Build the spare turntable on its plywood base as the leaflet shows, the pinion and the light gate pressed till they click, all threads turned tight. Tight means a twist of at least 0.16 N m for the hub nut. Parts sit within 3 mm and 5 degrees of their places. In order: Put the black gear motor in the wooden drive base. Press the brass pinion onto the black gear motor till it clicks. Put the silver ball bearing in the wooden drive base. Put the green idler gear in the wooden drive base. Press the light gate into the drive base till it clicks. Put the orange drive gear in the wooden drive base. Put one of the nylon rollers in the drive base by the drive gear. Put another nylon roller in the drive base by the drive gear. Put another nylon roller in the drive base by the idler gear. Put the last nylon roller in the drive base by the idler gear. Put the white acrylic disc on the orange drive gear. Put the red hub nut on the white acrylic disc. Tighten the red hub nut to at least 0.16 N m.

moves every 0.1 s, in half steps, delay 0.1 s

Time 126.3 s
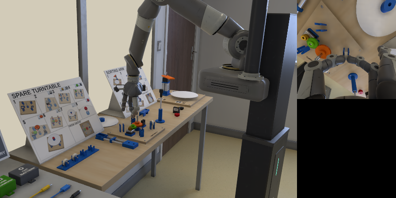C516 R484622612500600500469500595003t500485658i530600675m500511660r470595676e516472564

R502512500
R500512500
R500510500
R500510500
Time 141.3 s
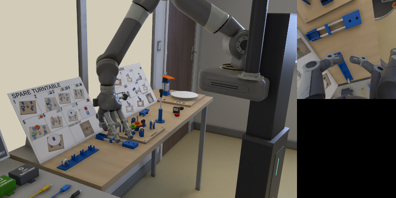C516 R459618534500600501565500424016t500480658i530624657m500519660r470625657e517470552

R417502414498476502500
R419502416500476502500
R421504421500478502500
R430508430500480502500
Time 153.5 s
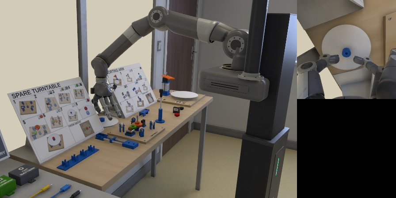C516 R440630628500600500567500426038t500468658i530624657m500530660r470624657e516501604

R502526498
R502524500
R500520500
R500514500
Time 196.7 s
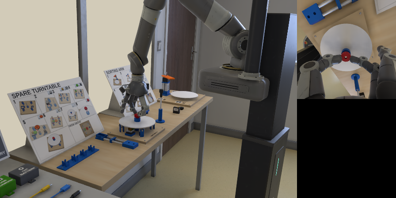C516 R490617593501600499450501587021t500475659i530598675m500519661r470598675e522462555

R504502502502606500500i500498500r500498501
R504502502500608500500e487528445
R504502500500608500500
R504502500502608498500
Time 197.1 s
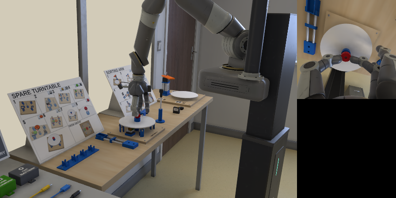C516 R491617593499600499531502595021t500475659i530595676m500519661r470596676e520467545

R504502500502606498500i500499501r500499500
R502502498500606500500
R502502498500608500500
R502502498500606498500
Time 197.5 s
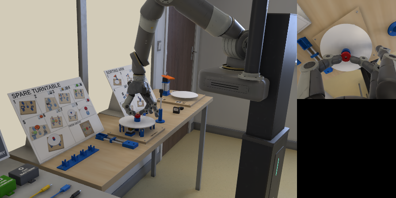C516 R491617593499600499595502531021t500475659i530595676m500519661r470595676e518476531

R500502498500604498500e494544449
R500502498500602500500
R500502498500602500500
R500502498500590500500
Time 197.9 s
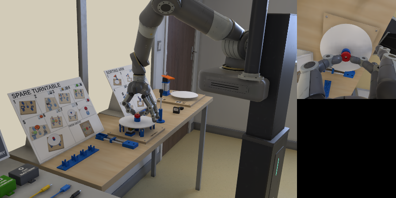C516 R491617592499600500588501453021t500475659i530594677m500519661r470595676e517484521

R500502500500570498500
R500502500500542498500
R500502500500516500500
hold
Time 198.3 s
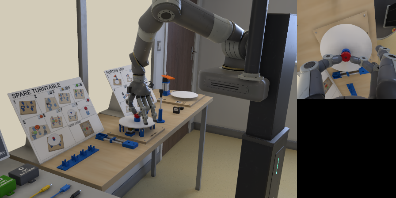C516 R491617592499600501566501425021t500475659i530594677m500519661r470595676e517488517

hold
Rt500511494m500482490
R500502500500500500500t500503499m500494498
R500500500t500499500m500501500
R500500500500498498500t500497500m500502500
R500500500500482498500t500496500m500504500
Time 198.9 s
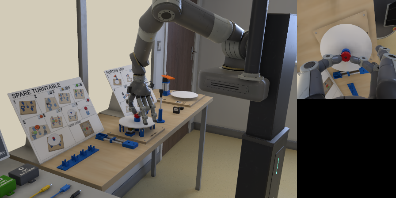C516 R491617592499600501566501425021t500475659i530594677m500520661r470595676e517488517

R500500500500464500500t500495500i500502499m500506500r500502499
R502500502500444500500t500494500i500516492m500509500r500515492e498484518
R502498502500428500500t500496499i500520489r500517491
R502500502500412500500i500518489r500516490
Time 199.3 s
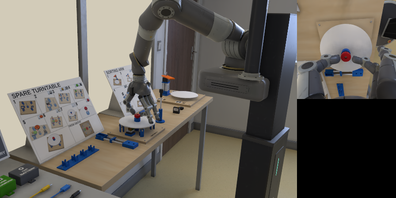C516 R491617592499600501591501458036t500469658i530608670m500528661r470606670e517484521

R502500502500400500500i500512491m500501499r500515489
R502498502500394500500i500510492r500513490
R500498502498394500500i500508493
R500500502498392498500i500506495r500505496e504468547
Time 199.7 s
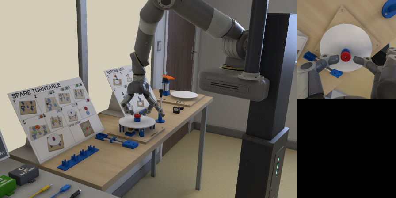C516 R491617593499600500596501526038t500468658i530620661m500529660r470621660e518477528

R500500504500390500500
R498500502500390500500
R498498502500390500500
R498498502500390500500
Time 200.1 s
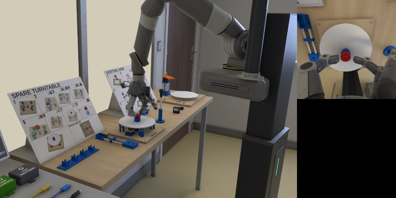C516 R491617593500600500534500594038t500468658i530625657m500529660r470624657e520468542

R500500500500390500500e510476547
R500500500500390498500
R498498500500390498500
R498500500498390500500
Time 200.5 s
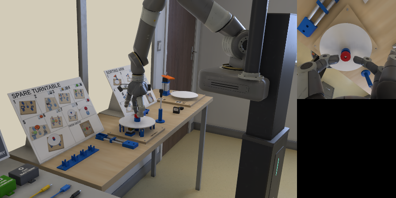C516 R491617593501600500451500587038t500468658i530625657m500529660r470624657e522463553

R498500500498390500500
R500500498500390500500
R498498498500390500500
R500500498500390498500
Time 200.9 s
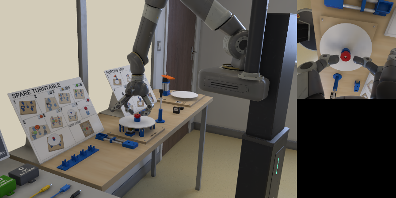C516 R490617593501600501402500519038t500468658i530625657m500529660r470624657e525460564

R500500498500390498500e511494533
R500500498500390500500
R502500498500390500500
R502502498500390498500
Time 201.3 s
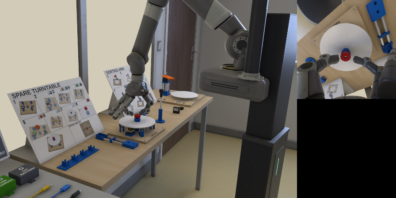C516 R490617592500600502422501437038t500468658i530625657m500529660r470624657e528458573

R502504500500392498500
R502506498498392500500e509502537
R502506498498390500500
R502506500500390500500
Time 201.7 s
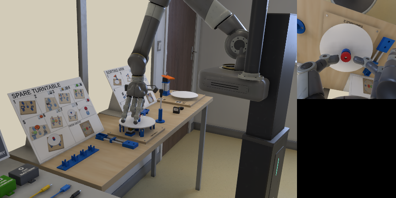C516 R491618592500600501496501400038t500468658i530625657m500529660r470624657e530459581

R502506500500390500500
R504506500500390500500
R504504502500392500500
R502504502500410500500
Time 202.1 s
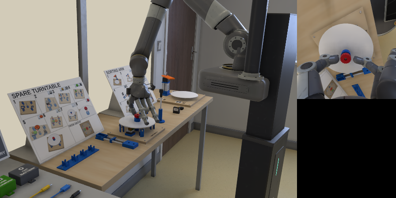C516 R491619592499600501573501432038t500468658i530625657m500529660r470624657e533460591

R500504502500434500500
R500502500500462500500
Rt500503500m500498500
R500500500t500506500m500495500
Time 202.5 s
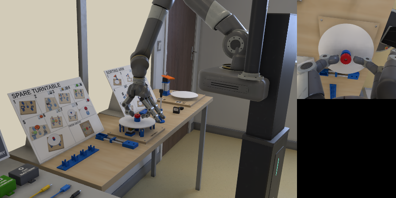C516 R491620592499600501592501460038t500468658i530625657m500529660r470624657e534461594

Rt500505500
Rt500504500m500495500
Rt500498500m500495500
Rm500495500
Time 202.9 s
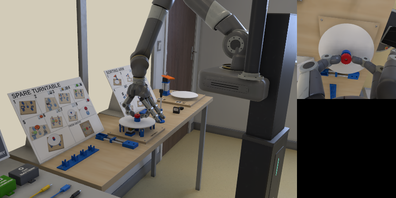C516 R491620592499600501591501459028t500472658i530625657m500524660r470624657e534461595

Rt500500499m500499499
Rt500507497i500497502m500491495r500496503
Rt500512495i500494505m500483491r500493506
R500500500t500514494i500493506m500479488r500492506
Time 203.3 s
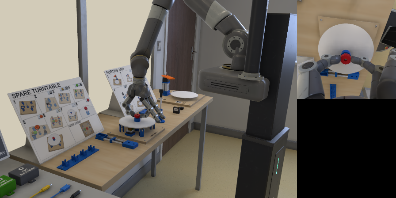C516 R491620592499600501591501459024t500473657i530621660m500520659r470621660e534461594

Ri500492506r500492506
Rt500514494i500492506m500478489r500492506
Ri500492506r500492505
Rt500514494i500492505r500492505
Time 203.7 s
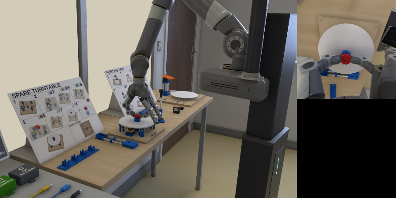C516 R491620592499600501591501459023t500474657i530612667m500520659r470611667e534461594

Ri500492505r500492505
Ri500492505r500492505
R500500500500520500500i500492504r500492505
R500500500500546500500r500492504
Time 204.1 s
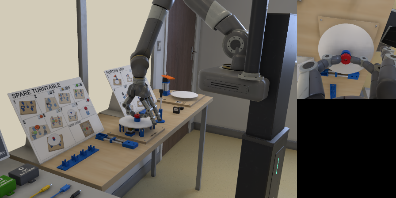C516 R491620592499600501588501453023t500474657i530603673m500520659r470601673e533461594

R498500498500576500500e487496467
R498500498500600500500i500495502r500496502
R498500500500610500500
R498500500500612500500
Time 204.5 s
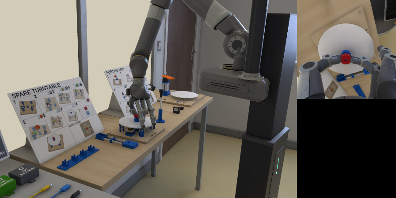C516 R491620592500600501547501412023t500474657i530597675m500520659r470596676e531460588

R498500500500612500500e484498454
R498500502500612500500
R498500502502612500500
R498500502502612500500
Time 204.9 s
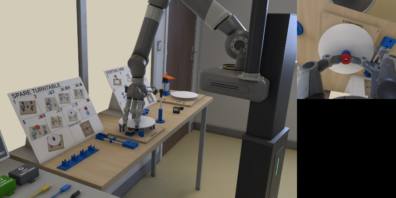C516 R491620592500600501462501407023t500474657i530595676m500520659r470595676e528460580

R498500502500612500500
R498500504500610500500
R500500504500612500500
R500500504500612500500e484508454
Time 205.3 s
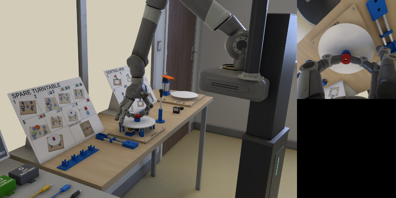C516 R490620593501600501402501480022t500474657i530595676m500520659r470595676e525461569

R500500504500612500500
R500500504500612500500
R502500504500612500500
R502500502500610500500
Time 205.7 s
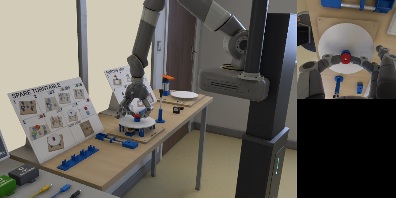C516 R490620593501600500416501554022t500474657i530595676m500520659r470595676e522463561

R502500502502610500500
R502500502502608500500
R502500502500588500500e490520455
R502500502500564500500
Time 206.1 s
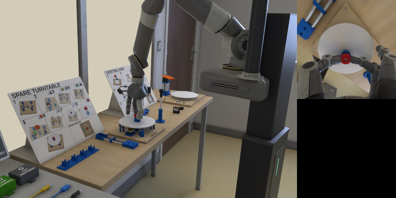C516 R491620593500600500489500599022t500474657i530595676m500520659r470595676e519468549

R502500502500552500500
R502500502500548500500
R502500502500548500500
R502500502500548500500
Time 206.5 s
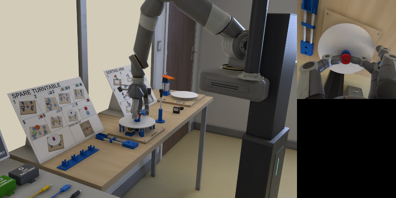C516 R491620593500600500524500597022t500474657i530595676m500520659r470595676e518470544

R502500500500548500500
R502500500500548500500
R502500500500548500500
R502500500500548500500
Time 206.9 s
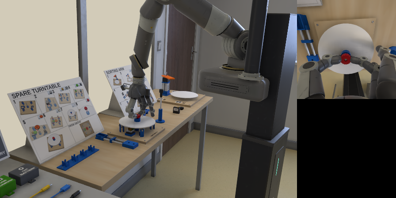C516 R491620593499600500558501581022t500474657i530595676m500519659r470595676e518472540

R502500500498550500500e494520473
R502500500498550500500
R502500500500538498500
R500500500500486500500
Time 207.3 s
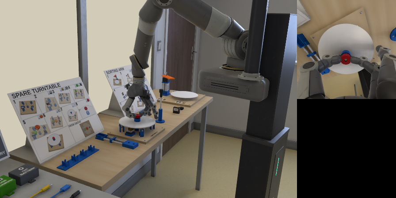C516 R491620593500600499585501553022t500474657i530595676m500519659r470595676e517477533

hold
hold
hold
hold
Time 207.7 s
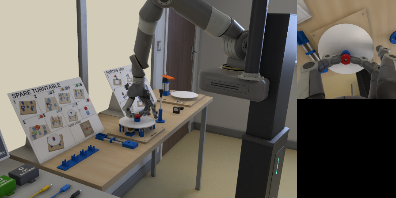C516 R491620593499600499578501563022t500474657i530595676m500519659r470595676e517475535

R502500500500512500500
R502500498500524500500
R502500498498530500500
R502500500498536500500
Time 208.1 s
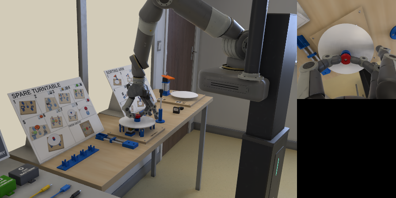C516 R491620593499600499586501550022t500474657i530595676m500519659r470595676e517476534

R502500500500540500500
R502500498500538500500
R502500500500534500500
R500500502500528500500t500515492m500479489
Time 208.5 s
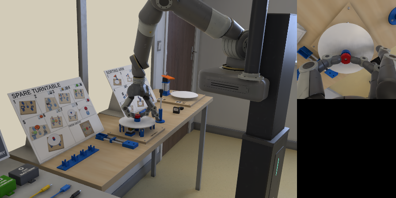C516 R491620592499600499597501525022t500474658i530595676m500519659r470595676e517479530

hold
R499500506500506502500
hold
hold
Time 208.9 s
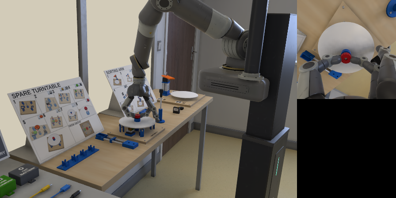C516 R491620592499600499598501518022t500474657i530595676m500519659r470595676e517479529

R500500500500500500500
hold
hold
hold
R500500500500500500500
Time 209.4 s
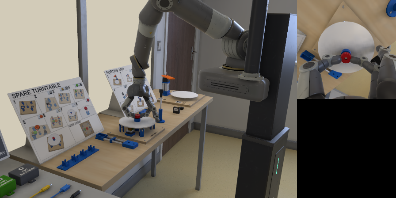C516 R491620592499600499598501519022t500475657i530595676m500519659r470595676e517479529

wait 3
Rt500513494m500480490
R500500504t500506497m500490496
R499498508t500499500m500499500
Rt500498500m500501500
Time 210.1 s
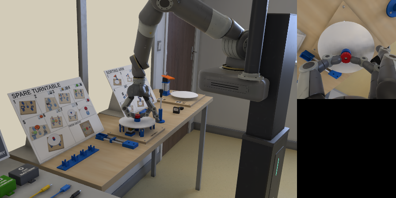C516 R491620592499600499598501519023t500474657i530595676m500520659r470595676e517479529

R499500508t500498500m500502500
Rt500497500m500503500
Rt500494500i500510495m500508500r500510495
Rt500494500i500519489m500508500r500517491
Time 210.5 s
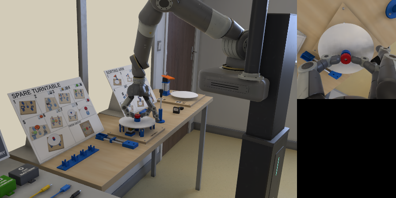C516 R491620593499600499598501519028t500471657i530595676m500523660r470595676e516479530

Rt500498500i500520488m500505500r500522486
Ri500518488r500518487
Rt500501501i500511492
Ri500508494r500507494
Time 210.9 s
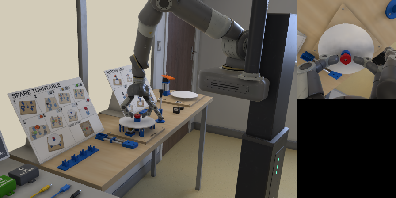C516 R491620593499600499598501519039t500468657i530619662m500529660r470619662e516479530

Rr500504496
Rr500503497
Ri500501499
hold
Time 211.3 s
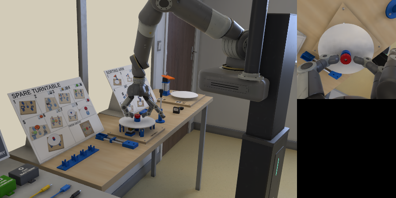C516 R491620593499600499598501519038t500468658i530624657m500529660r470624657e516479530

hold
R502496500
R502494500
R500488500
R500482500
